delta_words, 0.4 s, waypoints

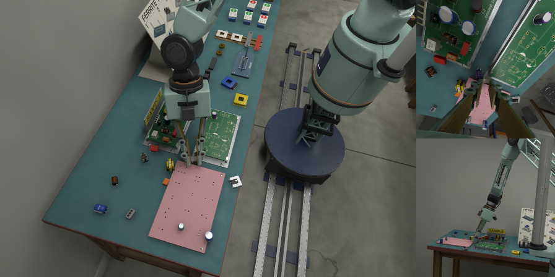R 9 737 410, 12 92 -38, 99 -9 9, 20. Base. Camera 772, 6 84 55, 100 -7 0

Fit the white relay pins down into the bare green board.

R right 1 up 16 near 2 tipaway 1 cw 3 close 20 B500500500
